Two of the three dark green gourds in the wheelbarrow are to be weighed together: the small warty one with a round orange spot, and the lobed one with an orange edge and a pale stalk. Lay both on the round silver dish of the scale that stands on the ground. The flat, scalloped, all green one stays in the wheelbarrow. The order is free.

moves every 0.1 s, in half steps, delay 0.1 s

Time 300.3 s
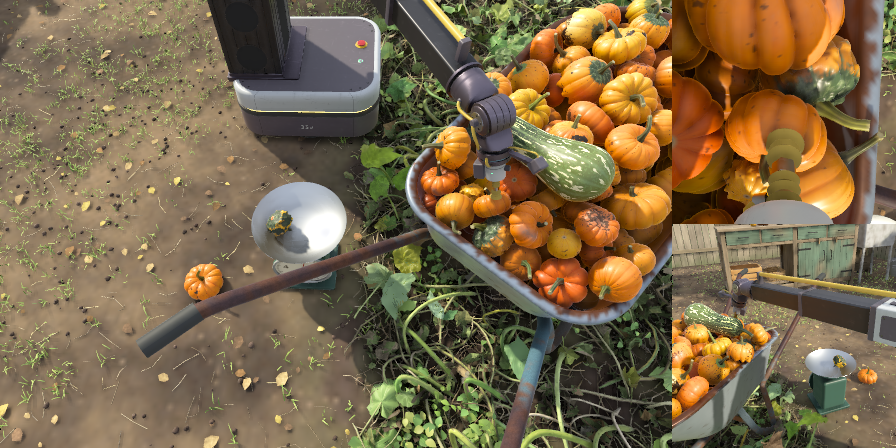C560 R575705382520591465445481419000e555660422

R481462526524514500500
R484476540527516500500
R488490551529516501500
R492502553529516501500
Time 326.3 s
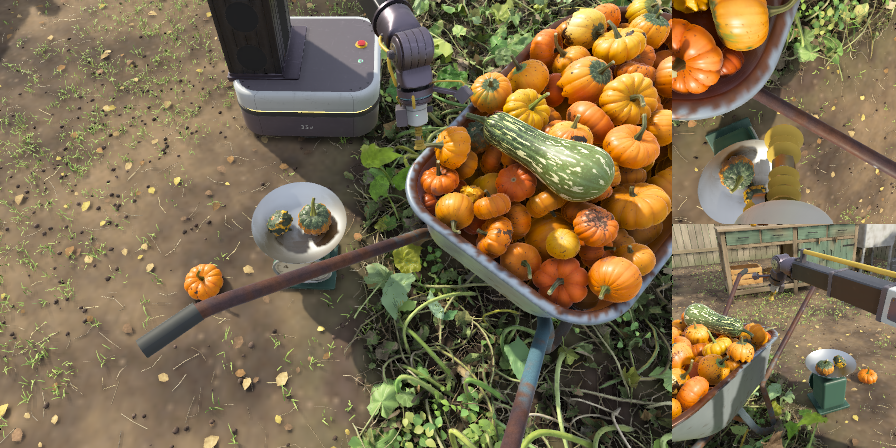C560 R527684398512589457490458410040e513643443

R396546504501488513500
R397546503501488513500
R397548503501488513500
R394550503501488513500
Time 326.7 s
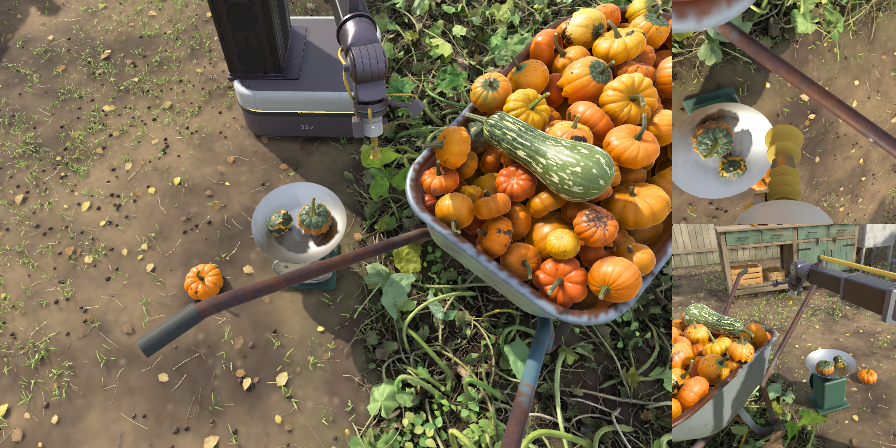C560 R506694399508590458502458409040e496652444

R396548504501488513500
R394548503501488513500
R397548503501488513500
R396548504502488514500
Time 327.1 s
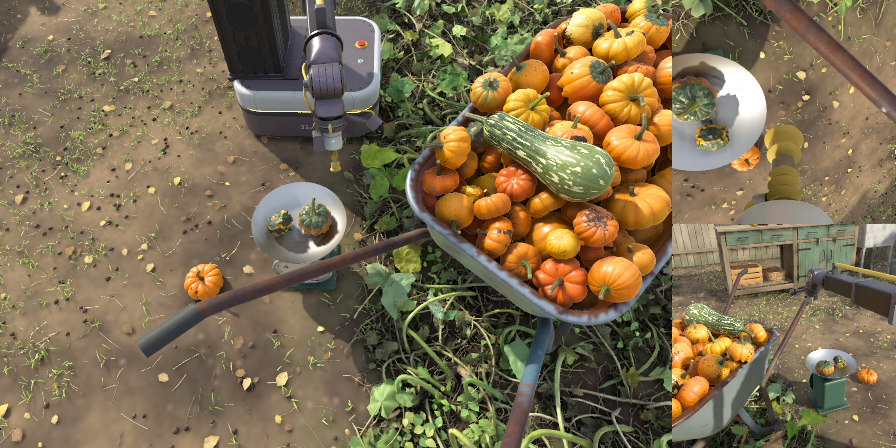C560 R481705400503591459515459410040e479660445

R396548504502488514500
R397546503501488513500
R396548502501488513500
R397548503501488513500
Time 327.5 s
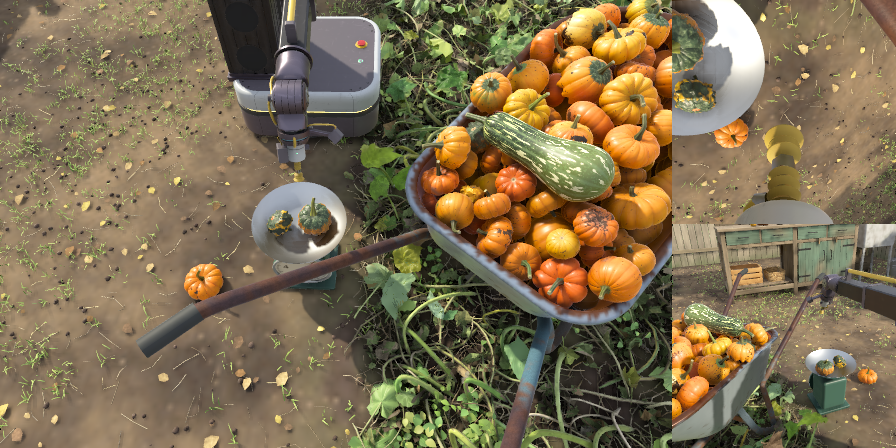C560 R462714401499592460525462411040e462668445

R394548503500488514500
R396548504501488513500
R397546503501490513500
R397548503501490513500
